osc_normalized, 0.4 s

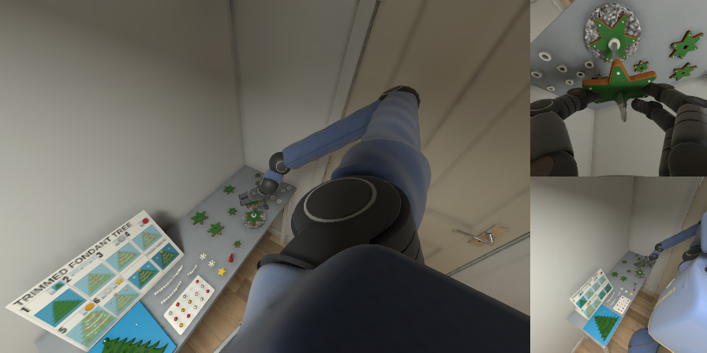R 500 -538 175, 51 -17 -84, 51 85 13, 54, tips 0 -40 167, 15 42 169, -15 32 166. Base. Head -55 43. Camera 99 -78 898, 42 -60 -68, -82 -57 0

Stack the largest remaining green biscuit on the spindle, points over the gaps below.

[0.003, -0.002, -0.464, 0.008, -0.007, 0.011, 0.48, 0.000, 0.000, 0.000, 0.000, 0.000, 0.000, 0.000, 0.000, 0.000, 0.000, 0.000, 0.000, 0.000, 0.000]
